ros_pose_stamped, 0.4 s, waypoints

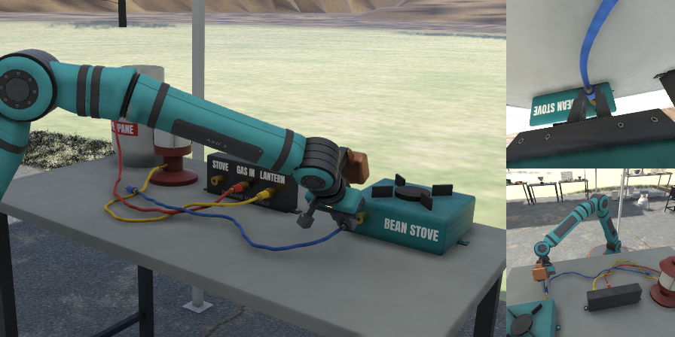R 531 -783 58, 65 -18 -74, 26 96 0, 16. Base. Camera -694 -1003 521, 91 33 -27, 35 -94 3
pose: {position: {x: 0.5312, y: -0.7834, z: 0.0582}, orientation: {x: 0.124, y: 0.924, z: -0.049, w: 0.357}}
gripper: {position: 0.0161}
base: {forward: 0.0000, left: 0.0000, turn_left: 0.000}

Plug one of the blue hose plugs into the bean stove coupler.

pose: {position: {x: 0.5456, y: -0.7882, z: 0.0576}, orientation: {x: 0.120, y: 0.925, z: -0.047, w: 0.357}}
gripper: {position: 0.0000}
base: {forward: 0.0001, left: 0.0000, turn_left: 0.000}
